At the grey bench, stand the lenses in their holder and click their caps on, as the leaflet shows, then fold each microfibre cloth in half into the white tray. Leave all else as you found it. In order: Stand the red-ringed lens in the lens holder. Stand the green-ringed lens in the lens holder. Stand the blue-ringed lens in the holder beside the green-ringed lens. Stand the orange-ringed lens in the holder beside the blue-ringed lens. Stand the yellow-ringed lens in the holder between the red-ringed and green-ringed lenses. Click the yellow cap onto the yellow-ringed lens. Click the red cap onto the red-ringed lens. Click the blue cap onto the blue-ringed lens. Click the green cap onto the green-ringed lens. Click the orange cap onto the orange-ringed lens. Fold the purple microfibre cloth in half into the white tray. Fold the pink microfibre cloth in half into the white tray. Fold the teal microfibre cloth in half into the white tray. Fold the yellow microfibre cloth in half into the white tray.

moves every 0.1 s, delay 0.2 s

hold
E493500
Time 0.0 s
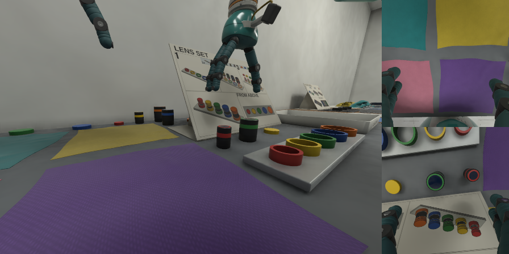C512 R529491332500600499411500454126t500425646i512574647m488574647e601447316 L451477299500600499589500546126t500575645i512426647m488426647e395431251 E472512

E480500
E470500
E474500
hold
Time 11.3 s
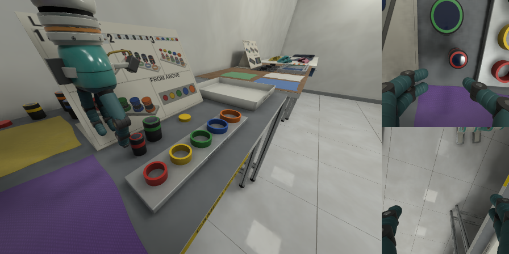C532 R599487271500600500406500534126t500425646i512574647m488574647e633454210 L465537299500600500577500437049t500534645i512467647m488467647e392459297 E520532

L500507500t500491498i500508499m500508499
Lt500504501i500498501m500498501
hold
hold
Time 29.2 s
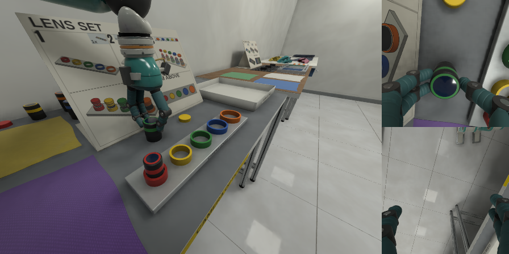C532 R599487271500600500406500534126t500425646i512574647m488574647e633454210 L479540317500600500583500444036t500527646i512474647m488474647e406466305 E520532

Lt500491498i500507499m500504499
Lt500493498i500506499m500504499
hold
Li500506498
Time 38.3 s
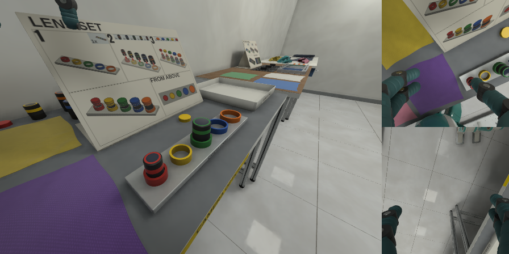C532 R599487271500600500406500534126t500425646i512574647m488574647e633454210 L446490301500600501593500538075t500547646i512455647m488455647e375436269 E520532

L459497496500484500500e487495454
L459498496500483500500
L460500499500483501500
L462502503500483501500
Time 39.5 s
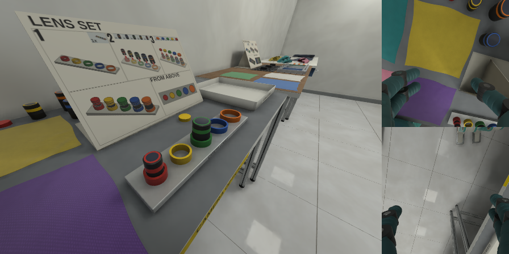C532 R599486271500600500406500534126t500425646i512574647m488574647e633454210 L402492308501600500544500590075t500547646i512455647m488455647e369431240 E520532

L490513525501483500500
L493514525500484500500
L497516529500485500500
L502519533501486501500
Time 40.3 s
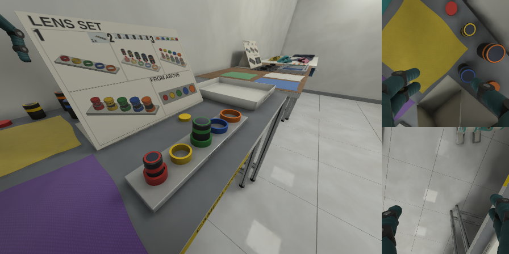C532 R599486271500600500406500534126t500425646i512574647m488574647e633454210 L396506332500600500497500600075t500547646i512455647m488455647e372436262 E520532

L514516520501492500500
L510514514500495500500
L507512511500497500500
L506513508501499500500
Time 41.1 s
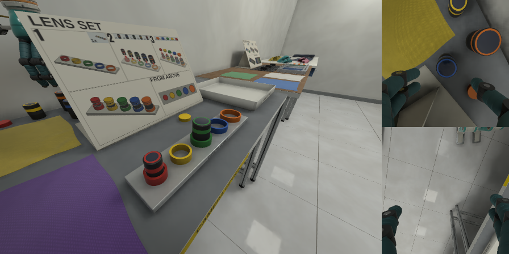C532 R599486271500600500406500534126t500425646i512574647m488574647e633453210 L406520347500600500481500598075t500547646i512455647m488455647e378446279 E520532

L500507500
L500502500
L500500500
hold
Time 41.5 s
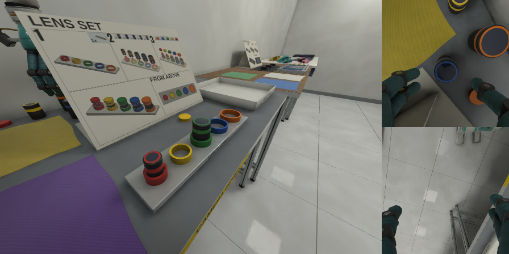C532 R599486271500600500406500534126t500425646i512574647m488574647e633454210 L406525348500600500481500598075t500547646i512455647m488455647e379447280 E520532

L500501500
L501505501
L501509501e503500504
L501511501
L500511501
L500514500
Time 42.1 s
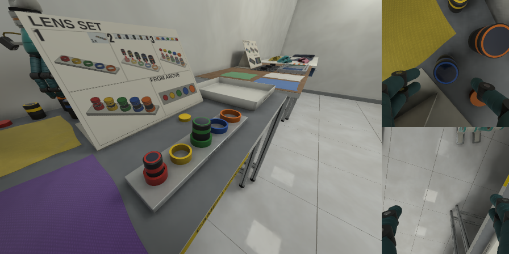C532 R599486271500600500406500534126t500425646i512574647m488574647e633453210 L406528348500600500481500598075t500547646i512455647m488455647e379448281 E520532

L500512501
L500511500
L500512500
L500511500
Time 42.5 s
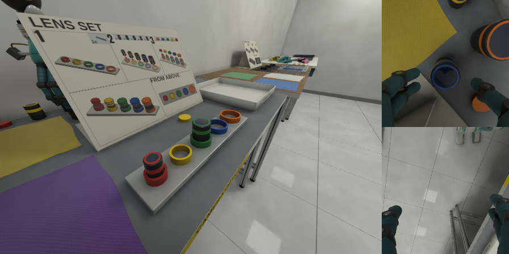C532 R599487271500600500406500534126t500425646i512574647m488574647e633454210 L406534348500600500481500598075t500547646i512455647m488455647e380450282 E520532

L500510500
L500506500
hold
hold
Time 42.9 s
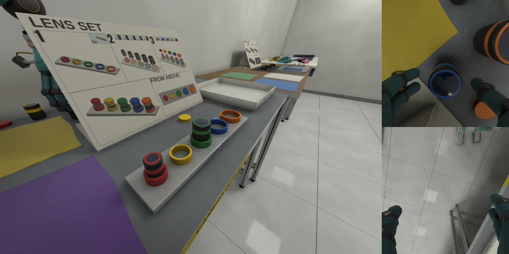C532 R599487271500600500406500534126t500425646i512574647m488574647e633454210 L406539348500600500481500598075t500547646i512455647m488455647e380452283 E520532

Lt500496500i500504500m500504500
Lt500495500i500505500m500505500
Lt500495500i500505500
Lt500495500i500505500m500505500
Lt500495500i500505500m500505500
Lt500495500i500505500m500505500
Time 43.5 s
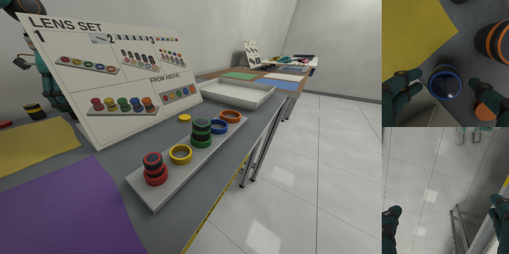C532 R599487271500600500406500534126t500425646i512574647m488574647e633454210 L406539348500600500481500598066t500542646i512459647m488459647e380451283 E520532

Lt500495500i500505500m500505500
Lt500495500i500505500m500505500
Lt500495500i500505500m500505500
Lt500495500i500505500m500505500
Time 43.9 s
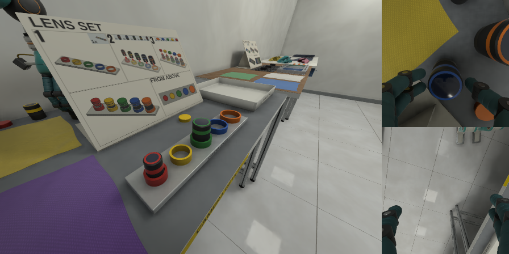C532 R599487271500600500406500534126t500425646i512574647m488574647e633454210 L406539348500600500481500598056t500537646i512464647m488464647e380451283 E520532

Lt500495500i500505500m500506500
Lt500495500i500505500m500506500
Lt500500499i500505500m500506500
Lt500501500i500501500m500501500
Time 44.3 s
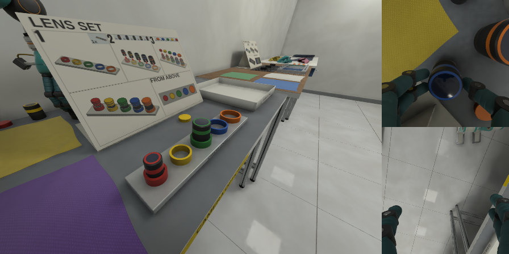C532 R599487271500600500406500534126t500425646i512574647m488574647e633454210 L406539348500600500481500598044t500531646i512470647m488471647e380451283 E520532

Lt500495499i500502499m500503499
Lt500491499i500504499m500505499
Lt500489498i500506499m500506498
Li500506499
Lm500507498
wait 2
L500492500t500486496i500510497m500510497
L500483499t500483495i500512497m500513497
L500473500t500483495i500513497
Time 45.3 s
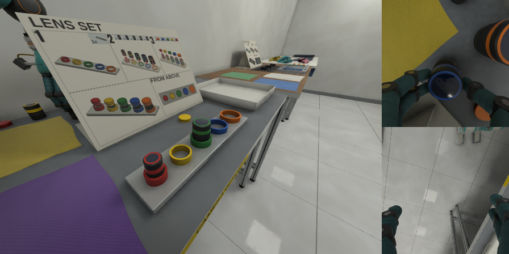C532 R599487271500600500406500534126t500425646i512574647m488574647e633454210 L406538348500600500481500598041t500530646i512472647m488472647e380451283 E520532

L499466498t500483495m500514497
L496461493
L491461486500502500500
L485465479500506500500
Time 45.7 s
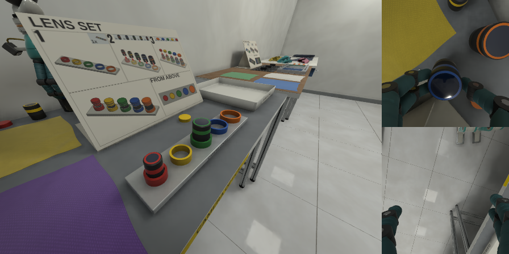C532 R599487271500600500406500534126t500425646i512574647m488574647e633454210 L406528348500600500481500598040t500529645i512472646m488473647e379448281 E520532

L482470473499510500500
L481473470499511500500
L482475468500511500500
L486476466500511500500e491487464
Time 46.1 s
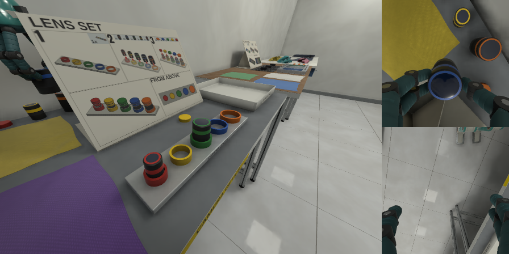C532 R599487271500600500406500534126t500425646i512574647m488574647e633454210 L399511337500600500492500600040t500529645i512472647m488473647e373438266 E520532

L492477465499512500500
L499481469499514500500
L504484473500515500500
L508485475500516500500
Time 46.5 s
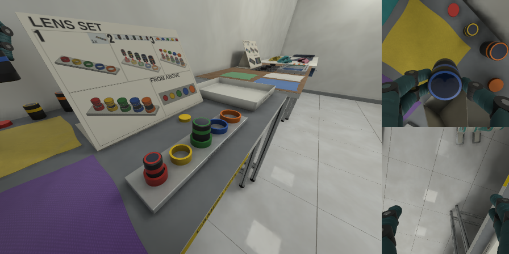C532 R599487271500600500406500534126t500425646i512574647m488574647e633454210 L394501323500600500510500600040t500529645i512472647m488473647e370433250 E520532

L512485475500517500500
L516486475499517500500
L519487476499517501500
L520489479500517500500
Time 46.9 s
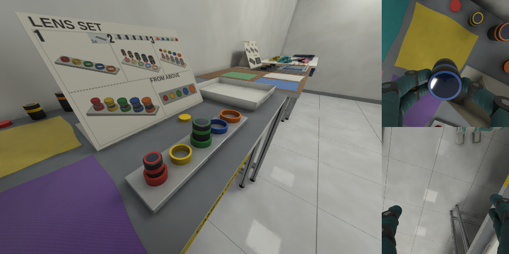C532 R599487271500600500406500534126t500425646i512574647m488574647e633454210 L398495313500600501531499595040t500529645i512472647m488473647e369431243 E520532

L522490482500517500500e498504494
L526492485499517500500
L530493488499517500500
L535495491499516500500
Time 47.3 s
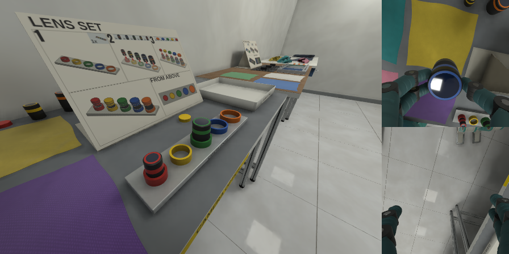C532 R599487271500600500406500534126t500425646i512574647m488574647e633454210 L408490302500600501557500582040t500529645i512472647m488473647e369432238 E520532

L540496496500516500500
L542499501500516499500
L544501504500516499500
L544502506500516500500
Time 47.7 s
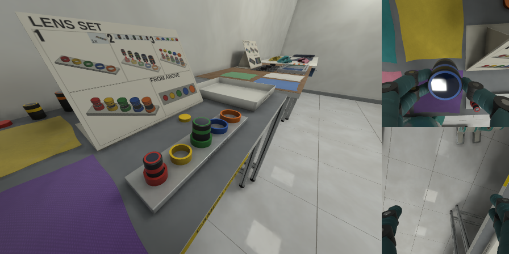C532 R599487271500600500406500534126t500425646i512574647m488574647e633454210 L422488299499600500574500567040t500529645i512472647m488473647e369432246 E520532

L544502507500516500500
L544503507500516500500
L544505508500516499500
L544507509499515499500e531510547
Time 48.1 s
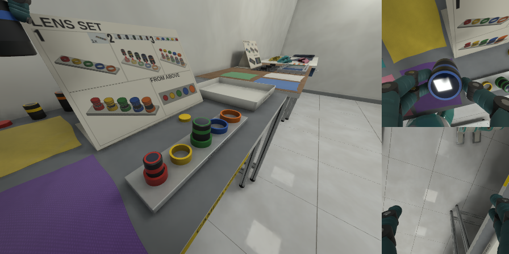C532 R599487271500600500406500534126t500425646i512574647m488574647e633454210 L441489301499600500588500547040t500529645i512472647m488473647e375436267 E520532

L543507510500514500500
L542508510501513500500
L542511511500513499500
L541512511500513499500
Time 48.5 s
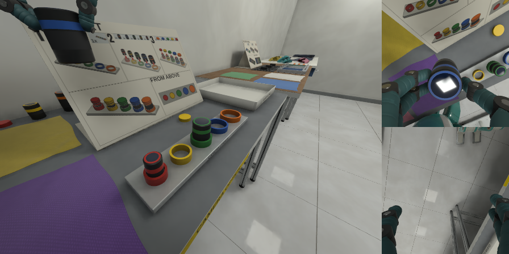C532 R599487271500600500406500534126t500425646i512574647m488574647e633454210 L460491305499600500597501525040t500529645i512472647m488473647e388441289 E520532

L541512512500513500500
L541512512501513500500
L541512512501513500500
L541512512500513499500e540509517
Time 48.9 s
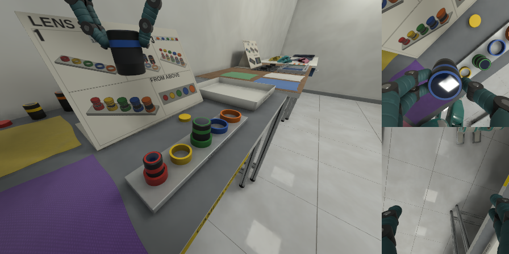C532 R599486271500600500406500534126t500425646i512574647m488574647e633454210 L481498311499600500600501503040t500529645i512472647m488473647e410448306 E520532

L541512512500513499500e537506513
L541512511501513500500e539508511
L540512511501513500500e539510509
L537514511500513499500e536510507
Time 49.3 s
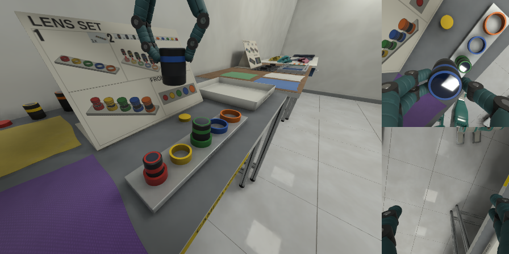C532 R599486271500600500406500534126t500425646i512574647m488574647e633454210 L497503316500600499599500485040t500529645i512472647m488473647e423451311 E520532

L533515510500513499500
L525513508501510499500
L518511505501507500500
L513512503500504500500
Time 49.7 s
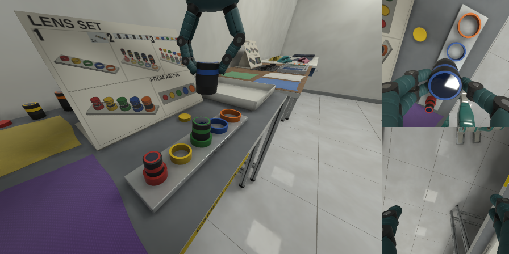C532 R599486271500600500406500534126t500425646i512574647m488574647e633453210 L515510321500600499593500464040t500529645i512472647m488473647e442456315 E520532

L510512503
L507513503
L505515501
L503516500
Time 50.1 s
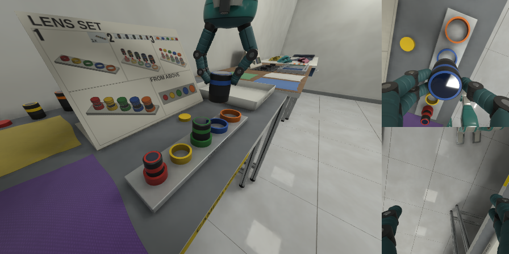C532 R599486271500600500406500534126t500425646i512574647m488574647e633453210 L520514322500600500591500459040t500529645i512472647m488473647e446458315 E520532

L501516501
L500516500
L500516500
L500514500
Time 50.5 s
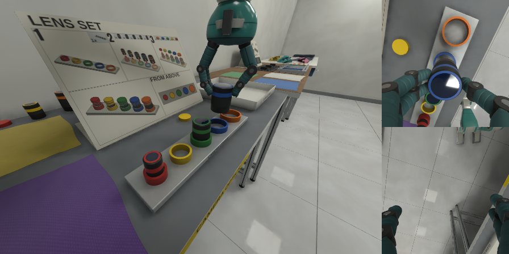C532 R599486271500600500406500534126t500425646i512574647m488574647e633453210 L522522323500600500591500459040t500529645i512472647m488473647e447462315 E520532

L500513499
L500507500
L500501500
L500499500
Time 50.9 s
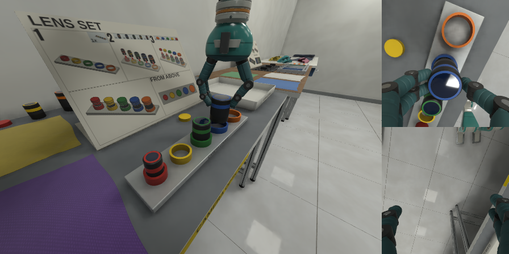C532 R599486271500600500406500534126t500425646i512574647m488574647e633453210 L522528323500600500591500459040t500529645i512472647m488473647e447466315 E520532

hold
hold
L499502500
L499504499
L499505499
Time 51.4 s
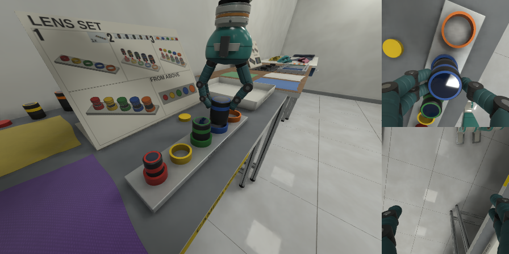C532 R599486271500600500406500534126t500425646i512574647m488574647e633453210 L522529323500600500591500459040t500529645i512472647m488473647e447466315 E520532

L500505500
L500506500
L500506500
L500505500
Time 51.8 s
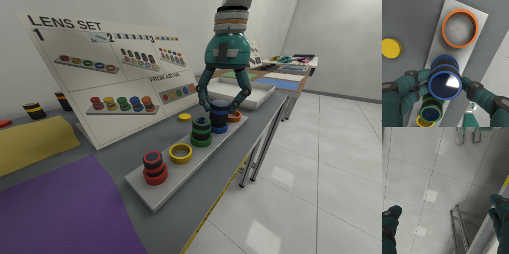C532 R599486271500600500406500534126t500425646i512574647m488574647e633453210 L521532323500600500591500459040t500529645i512472647m488473647e447468315 E520532

L500505500
L500505500
L500505500
hold
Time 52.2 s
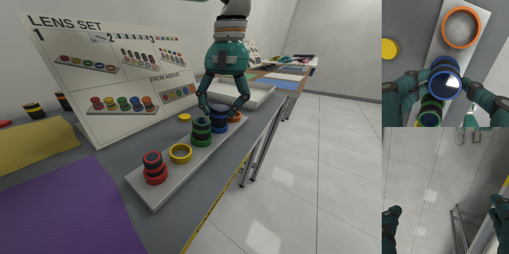C532 R599486271500600500406500534126t500425646i512574647m488574647e633453210 L521534322500600500591500459040t500529645i512472647m488473647e447469315 E520532

L499503500
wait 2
Lt500492498i500507498m500507498
L500502500t500501500i500501500m500501500
L500501500t500501500i500498500m500499500
L500500500t500502500i500497500m500497500
Lt500503500i500496500m500496500
Lt500508500i500492500m500491500
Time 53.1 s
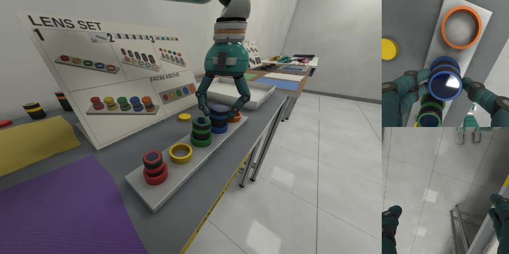C532 R599486271500600500406500534126t500425646i512574647m488574647e633454210 L521535323500600500591500459043t500531645i512471647m488471647e447469315 E520532

Lt500510500i500491500m500490500
Lt500507500
hold
Li500498500
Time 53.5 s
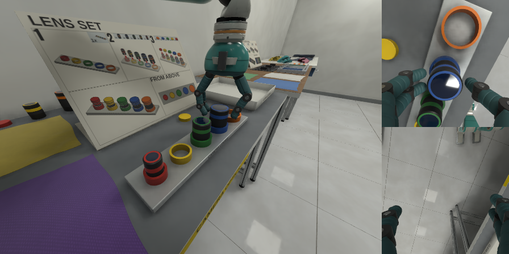C532 R599486271500600500406500534126t500425646i512574647m488574647e633453210 L521535323500600500591500459062t500540645i512462647m488462647e447469315 E520532

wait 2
L500492500t500508500i500491500m500492500
L500484500
L500474500i500493500
L498468499
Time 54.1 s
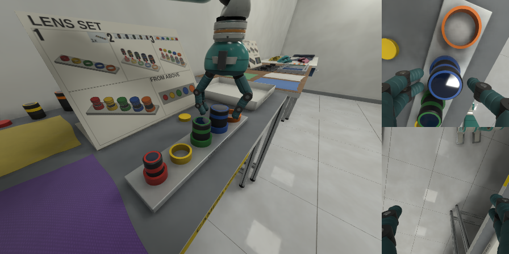C532 R599486271500600500406500534126t500425646i512574647m488574647e633453210 L521533322500600500591500459067t500542645i512459647m488459647e447469315 E520532

L492463497
L485463495500499500500
L481470494500492500500
L479479493500486500500
